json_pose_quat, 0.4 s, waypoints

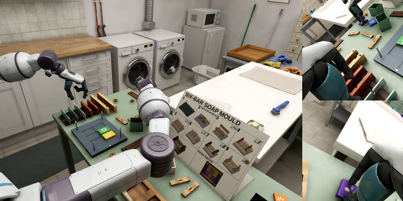R 1001 -150 31, 1 0 -100, 94 -35 1, 10, tips 21 34 153, 24 74 156, 9 54 93. L 726 243 134, 0 -1 -100, -80 60 0, 26, tips 21 -25 153, 22 -91 155, 9 -54 93. Base. Camera 116 -646 728, 72 46 -52, 56 -83 4
{"right": {"position": [1.001, -0.150, 0.031], "rotation": [0.002, 0.822, 0.570, 0.002], "gripper": 0.010, "thumb": [0.021, 0.034, 0.153], "index": [0.024, 0.074, 0.156], "middle": [0.009, 0.054, 0.093]}, "left": {"position": [0.726, 0.243, 0.134], "rotation": [0.000, 0.448, -0.894, 0.003], "gripper": 0.026, "thumb": [0.021, -0.025, 0.153], "index": [0.022, -0.091, 0.155], "middle": [0.009, -0.054, 0.093]}, "base": [0.000, 0.000, 0.000]}

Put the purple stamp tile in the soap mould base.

{"right": {"position": [1.000, -0.149, 0.035], "rotation": [0.001, 0.822, 0.570, 0.000], "gripper": 0.000, "thumb": [0.022, 0.047, 0.150], "index": [0.025, 0.065, 0.152], "middle": [0.009, 0.054, 0.088]}, "left": {"position": [0.727, 0.243, 0.133], "index": [0.021, -0.090, 0.155]}}
